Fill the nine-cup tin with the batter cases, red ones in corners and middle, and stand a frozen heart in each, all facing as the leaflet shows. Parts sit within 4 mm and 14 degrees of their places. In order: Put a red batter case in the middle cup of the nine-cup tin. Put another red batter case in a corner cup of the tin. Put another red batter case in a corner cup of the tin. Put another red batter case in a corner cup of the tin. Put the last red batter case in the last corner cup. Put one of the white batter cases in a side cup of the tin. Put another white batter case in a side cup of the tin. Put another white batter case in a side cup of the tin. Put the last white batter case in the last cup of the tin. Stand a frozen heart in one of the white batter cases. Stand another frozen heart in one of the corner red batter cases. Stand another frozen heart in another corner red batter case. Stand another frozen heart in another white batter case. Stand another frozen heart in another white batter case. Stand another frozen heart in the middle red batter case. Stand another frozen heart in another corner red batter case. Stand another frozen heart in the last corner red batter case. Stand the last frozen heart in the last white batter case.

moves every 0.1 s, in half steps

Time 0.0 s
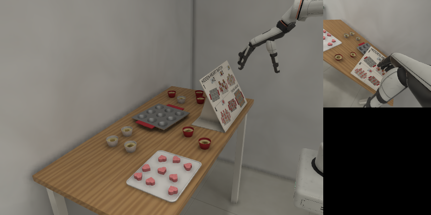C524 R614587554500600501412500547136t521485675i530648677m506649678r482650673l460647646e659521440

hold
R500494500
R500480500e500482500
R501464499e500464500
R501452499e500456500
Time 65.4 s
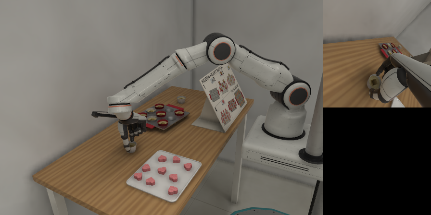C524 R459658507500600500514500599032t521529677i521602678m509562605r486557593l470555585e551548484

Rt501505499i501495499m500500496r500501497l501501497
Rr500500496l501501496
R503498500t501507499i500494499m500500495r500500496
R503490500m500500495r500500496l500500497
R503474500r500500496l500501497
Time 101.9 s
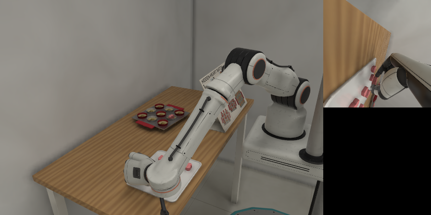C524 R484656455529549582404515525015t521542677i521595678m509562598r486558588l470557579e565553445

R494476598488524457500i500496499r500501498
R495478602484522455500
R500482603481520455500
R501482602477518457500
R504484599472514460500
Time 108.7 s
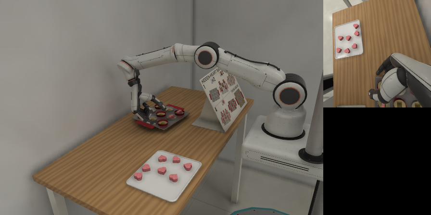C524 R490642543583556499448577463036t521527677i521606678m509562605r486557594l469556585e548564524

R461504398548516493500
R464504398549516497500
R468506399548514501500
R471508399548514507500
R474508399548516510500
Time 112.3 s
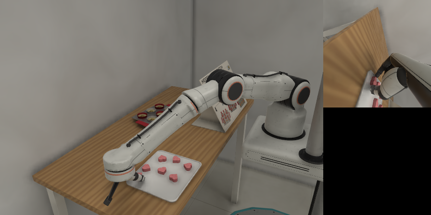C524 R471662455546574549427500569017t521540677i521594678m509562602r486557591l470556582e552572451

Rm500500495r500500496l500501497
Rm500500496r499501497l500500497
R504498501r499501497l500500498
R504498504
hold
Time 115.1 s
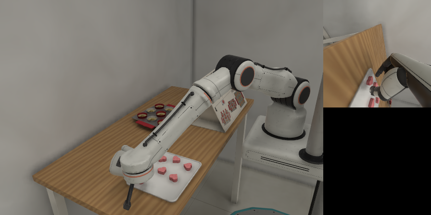C524 R473658449535572560413500550023t521535677i521598678m509562598r486558587l469557579e558561448

R498490493524500486500m500499505r500498504l500500502
R500490494522500488500t501500500m499500503r500500503l501500502
R501492496515500492500m499501503r500500503l501500502
R503494500508500494500l501500502
Rm500501502l500499502
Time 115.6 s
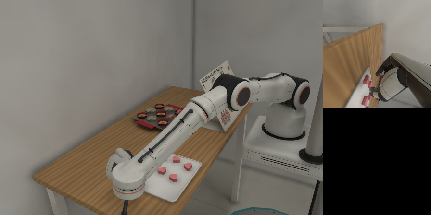C524 R473655448541558570413500550026t522533677i522600678m509561604r486557593l469557583e556574444

hold
R501498501503498500500l501499501
Rm500500501
R503498500500500500500
hold
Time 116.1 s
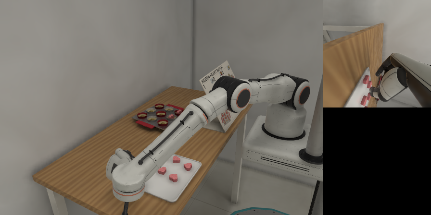C524 R473655448541557571413500550026t522533677i522600678m509562605r486557594l470555584e556575444

R503502503
R503516503500502500500
R501530501
R501536501500502500500
R501530501
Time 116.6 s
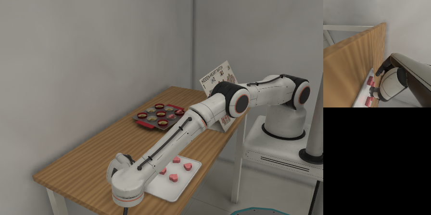C524 R472660448542557571414500551026t522533677i522600678m509561605r486557594l470555584e555581443

R504520501
R504510501
hold
hold
hold
R501498501t500506500i500493500
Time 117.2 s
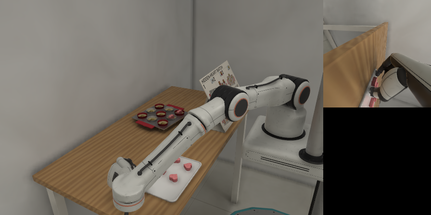C524 R473664448542557571414500551026t522533677i522600678m509561605r486557594l470555584e554583443

hold
Rt500506500i500493500
Rt500506500i500493500
Rt500506499i500493499
Rt500504498i500495498m500500499r500500499
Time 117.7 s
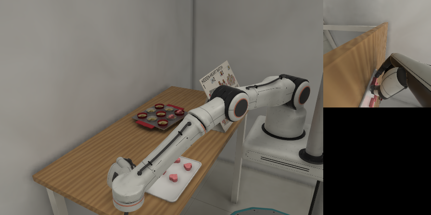C524 R473664448542557570414500551016t521540677i521592679m509562605r486557594l470555584e554583443

Rm500500496r500501497l500501497
Rm500499495r500500496l501500496
Rm500500495r500500496l501500496
Rm500500496r500501496l500501497
hold
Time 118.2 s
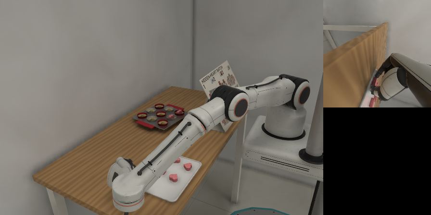C524 R473664448542557571414500551016t521539676i521592678m509562599r486557588l470556579e554583443

R501490501
R501476501
R501464517494502492500m500501499r500501499l501500499
R498462547485504475500
R494466571477506463500
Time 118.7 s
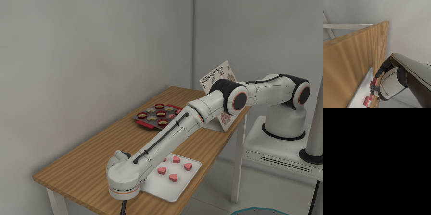C524 R472658452548557567415510552017t521539676i521592678m509563597r486558586l470557578e553577447

R495474585470506456500
R498480588464504456500
R498484591462502459500
R500484588459498465500
R503484590456496468500
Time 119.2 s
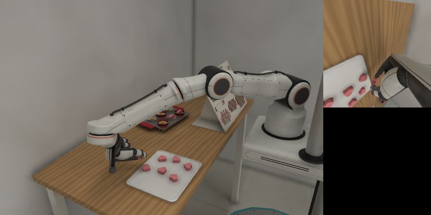C524 R472653474571551549430558541017t521539676i521592678m509563597r486559586l470557578e545572466

R505482592454496471500
R506484590452494475500
R506484590450492481500
R509482593448490485500
R512482593449490491500
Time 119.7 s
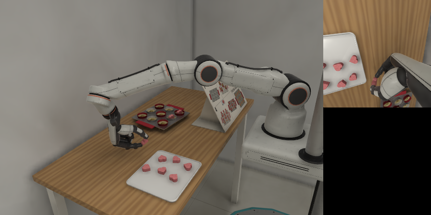C524 R474649499580552532445583502017t521539676i521592678m509563597r486559586l470557578e542568489

R513482594447490495500
R516484594446490499500
R520486593448490503500
R525486594449490508500
R528486594450490513500
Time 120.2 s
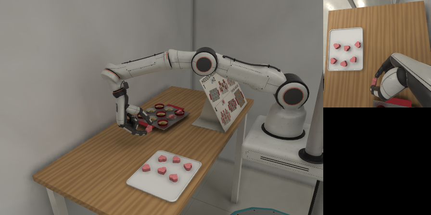C524 R478646523577563512448572455017t521539676i521592678m509563597r486559586l470557578e544566512

R530488594451492517500
R535490592451494520500
R539492591453494524500
R544496590454496529500
R548498583457498528500
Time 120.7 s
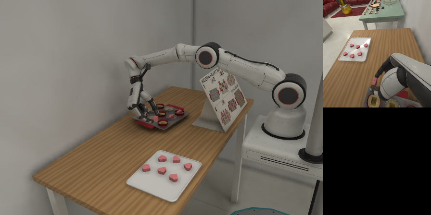C524 R485644545563577488441536428017t521539676i521592678m509563597r486559586l470557578e553566535

R549502573461500527500
R542506558468502522500
R533508538479502516500
R518512516490500507500
R509516503
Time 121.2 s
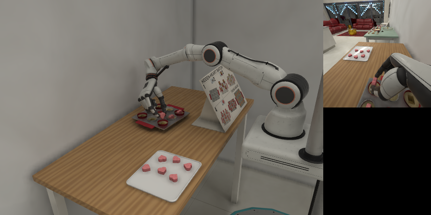C524 R494646560544583465437500422017t521539676i521592678m509563597r486559586l470557578e560568548

R504520498
R501516499500500497500
R501510499
R501506499
hold
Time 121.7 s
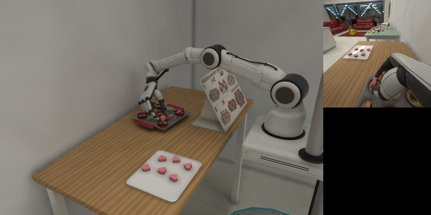C524 R494650560545582464437500422017t521539676i521592678m509563597r486559586l470557578e560571548

hold
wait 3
R503498497
hold
hold
hold
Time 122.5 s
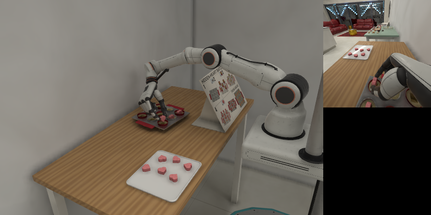C524 R494650559545582464437500422017t521539676i521592678m509563597r486559586l470557578e560571548

R501508499
R504516498
R504518498
R503512500
R501506499
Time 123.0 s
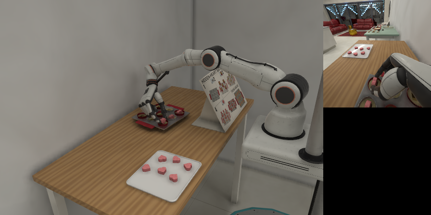C524 R494654559545582464437500422017t521539676i521592678m509563597r486559586l470557578e559573549

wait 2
R503502500t500502500i500498500
Rt500501500i500501500
Rt500499500
Rt500498500i500502500
Rt499497500i500502500
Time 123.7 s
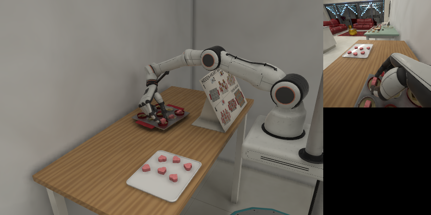C524 R494654560545582464437500422018t522539676i522593678m509563597r486559586l470557578e559573549

R503498497t499496500i500503500
R503484497t499490500i500509500m500500503r500500503l500499502
R500470492t499486500i500511500r500498504
R490466461499496499500t500492500m500500503r500498504l500500504
R480474421497490497500t500498500m499499505r500500503l500500502
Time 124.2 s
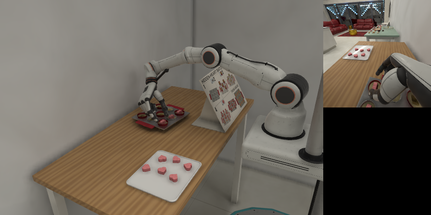C524 R493650556546581464438500422037t521525676i522605678m509563600r486557590l469556580e559569547

R475490395497486494500r500500503l500500502
R473500385497486494500m500500503l500500502
R474508381497486497500
R476508379497488497500m500500501r500500501l501500502
R477510381497490497500l501499501
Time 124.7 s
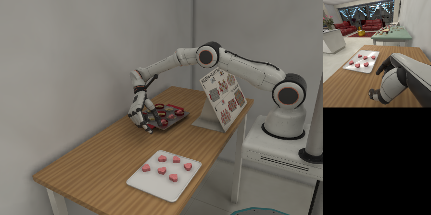C524 R487650528553579469448501414036t521527676i522606678m509562605r486557593l469556583e551565532

R477510378497492500500l501499501
R478508379497494500500
R480508380497496500500
R481508382499496501500
R483506386500496503500
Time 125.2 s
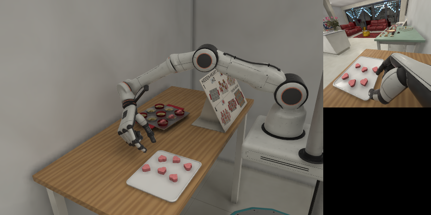C524 R480653492558577472456501410036t521527676i522606678m509562605r486557594l470555585e546564516

R486504397500498503500
R490502414
R492500444
R496500466
R498498487
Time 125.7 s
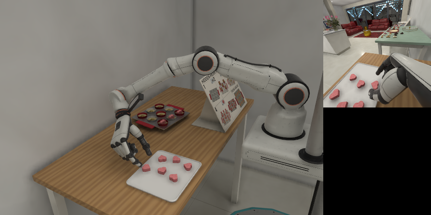C524 R477654471558577474457501410036t521527676i522606678m509562605r486557594l470555585e544564506

R501496496499500501500
hold
hold
hold
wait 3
R503498503
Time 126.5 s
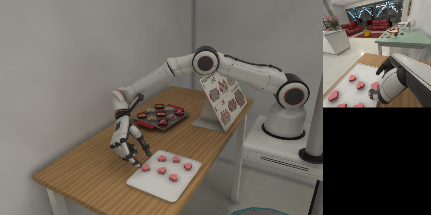C524 R477654470557577473457500410036t521527676i522606678m509562605r486557594l470555585e544564506

hold
hold
hold
R501516501t500505500i499495500
R500532503
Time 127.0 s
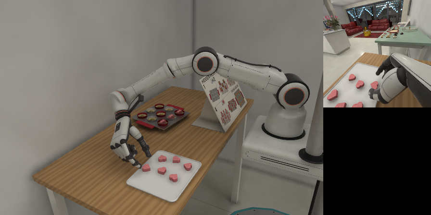C524 R477656471557577473457500410032t521529676i521604678m509562605r486557594l470555585e543565506

R502538504t500505500i500495500
R503530503t500504500i500494500
R504520501i500494500
R503510500t500503500i500494500
Rt500503500i500494500
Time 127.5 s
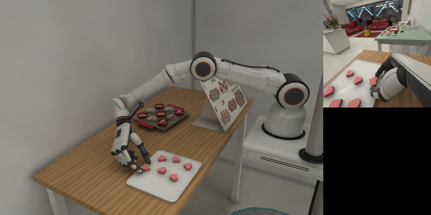C524 R477663471557577473457500410023t521534676i522596678m509561605r486557594l470555585e542570507

Rt500504500i500494500
Rt500504500i500494499
Rt500504500i500494499
Rt499500500i500498500
Rt500503499i500496499m500500498r499501498l500500498
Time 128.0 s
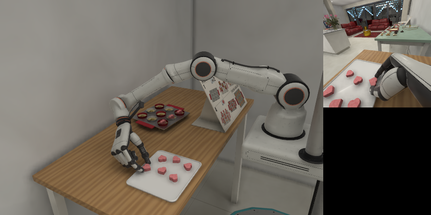C524 R477663471557577473457500410018t522537677i522591678m509561605r486557594l470555585e542570506

R503496500m500500496r500500496l500501497
R501484501t500504499i500495499m500500495r500500496l501500496
R502470504500504497500t500505499m500500496r500500496l501501497
R505464515499518486500m500500496r500501497l500501497
R507466525499534472500
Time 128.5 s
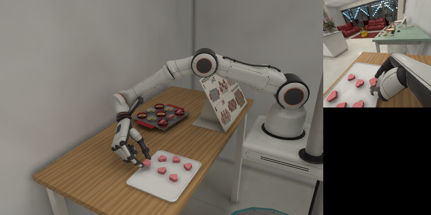C524 R477657473560573468449504414017t522537676i522590678m509562598r486557588l470557579e543567508

R505472532499544463500t500504500m500500498r499501498
R503476532498548458500
R500480533497548456500
R497480533496548458500
R493478534496546458500
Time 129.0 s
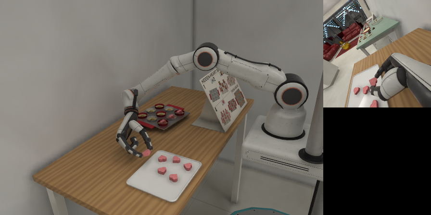C524 R477650479564549440424526440018t521537677i522590678m509562597r486558587l469557578e546563516

R491478536496546458500
R491482536494546456500
R490480537491546456500
R486482539490544458500
R485482540490544458500
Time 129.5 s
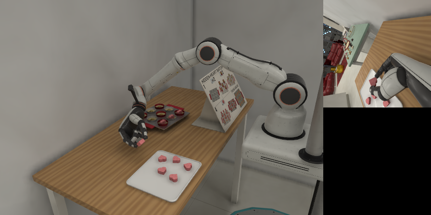C524 R471643489542516411424559474018t521537677i522590678m509562597r485558587l469557578e550559524

R485482543488544457500
R485482546487542458500
R483486547487542458500
R482486549486542457500
R483486550483542457500
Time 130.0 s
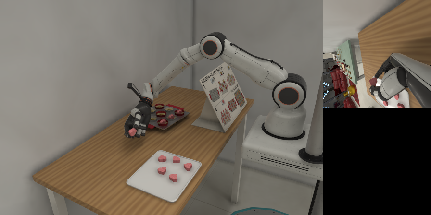C524 R464638501504493400448585492018t521537677i522590678m509562597r485558587l469557578e555554530

R485488554481542458500
R487490556480542460500
R488492557479542458500
R491494560479542458500
R491492560477542460500
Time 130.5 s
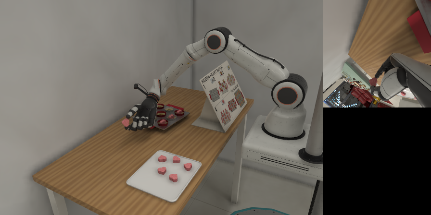C524 R457636518458480411481597487018t521537677i522590678m509562597r485558587l469557578e561550534

R494494560476540461500
R497498560475540463500
R500498562473540464500
R502500562472540463500
R505500565470542464500
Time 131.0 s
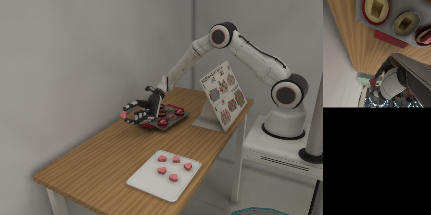C524 R454636537422483440507593463018t521537677i522590678m509562597r485558587l469557578e566545538

R508500562470542464500
R512502560469540466500
R512502560468540467500
R516504562466542469500
R519502559466542469500
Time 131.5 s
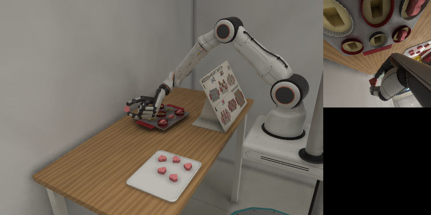C524 R456638557402499480513572432018t521537677i522590678m509562597r485558587l469557578e572540539

R522504556465542470500
R523504554466542472500
R527506553465542473500
R529504551464542474500
R530504550462544476500
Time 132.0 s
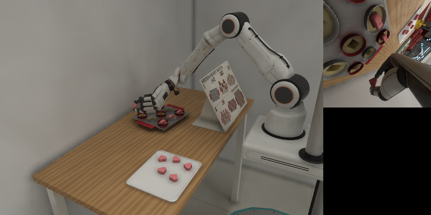C524 R463641574404525516496542409018t521537677i522590678m509562597r485558587l469557578e578536540

R532504548462544476500
R534504545464544477500
R534502545464546480500
R536502541464546480500
R536502541465546481500
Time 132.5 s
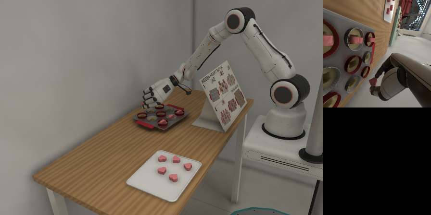C524 R473644588425553539461513409018t521537677i522590678m509562597r485558587l469557578e583531539

R533502538468544484500
R530502533471540487500
R522504523478530491500
R515506514488520495500
R507510507497510497500
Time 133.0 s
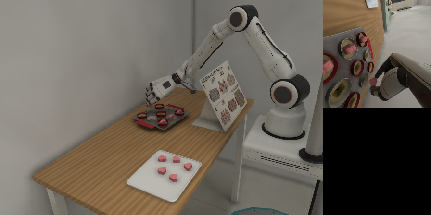C524 R480647595443568546437500422018t521537677i522590678m509562597r485558587l469557578e586529538

R503514500
R501516499
R501514499
R501508499
R501504499
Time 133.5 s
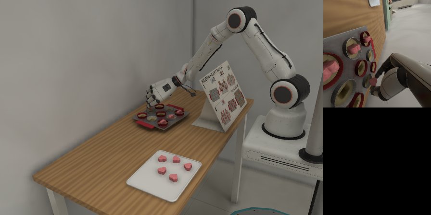C524 R480650595443568546437500422018t521537677i522590678m509562597r485558587l469557578e584531539

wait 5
R503498497
hold
hold
R501498499
hold
R501500499
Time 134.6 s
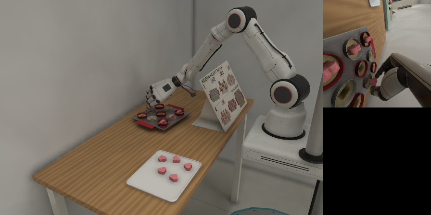C524 R480651595443568546437500422018t521537677i522590678m509562597r485558587l469557578e584531539

R501508499500502500500
R500516497
R500516497500502500500
R501512499
hold
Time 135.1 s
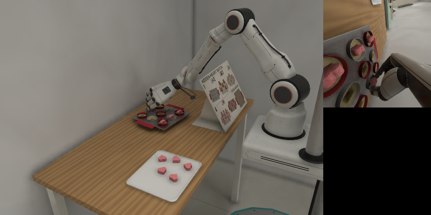C524 R480655595444568547436500423018t521537677i522590678m509562597r485558587l469557578e583532540

hold
hold
R501500499t500502500i500498500
R501502499t501500500i500499500
Rt500499500i500501500
Rt500498500i500502500
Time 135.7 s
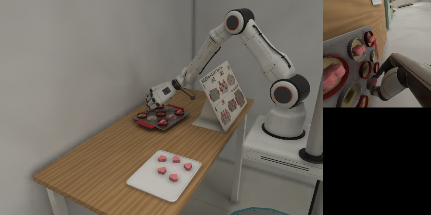C524 R480655595444568547436500423019t521536677i522590679m509562597r485558587l469557578e583532540

Rt500498500i500503500
R503496500t500497500i499503500
R503484500t500492499i499512499m500500503r500500503l500499502
R503470494500496500500t500489499i499515499l501499503
R502464472500478500500t500494500i500511500m500500503r500499504l501498504
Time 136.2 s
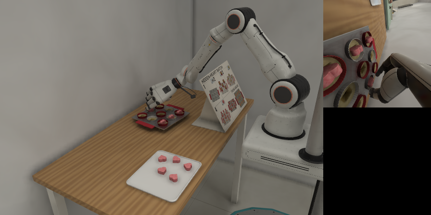C524 R480652594443568546437500422033t521528676i521602678m509562600r486558589l469556580e584531539

R502468448500460500500t500499500m500500503r500500503l501500502
R504482430499450501500m500500505r500500503l500500503
R507492422499442501500i500499500
R508498418499440499500r500500502
R508502415497438500500
